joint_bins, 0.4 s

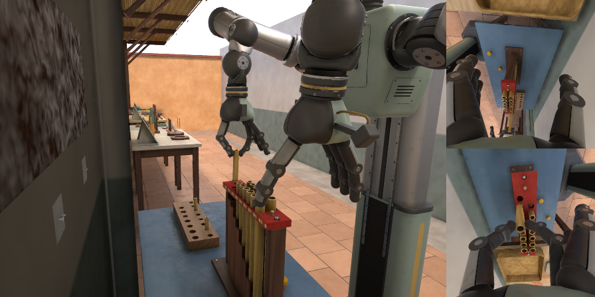R joints 111 15 -109 111 -70 14 6, 447 -22 401, 0 1 -100, -100 1 0, 12, tips 0 -16 144, 23 88 140, 0 13 146, -23 82 143. L joints 127 64 -130 110 -73 20 -47, 476 356 415, -1 -17 -99, 100 -1 -1, 126, tips 0 76 145, 23 -74 147, 0 -74 147, -23 -74 147. Torso joints 885. Base. Camera 728 721 567, -30 -93 -20, -95 31 0

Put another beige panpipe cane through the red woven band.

123 124 126 122 130 128 124 0 128 128 128 128 128 128 128 128 128 128 128 128 128 128 128 128 128 128 128 255 128 128 128 128 128 128 128 128 128 128 128 128 128 128 128 128
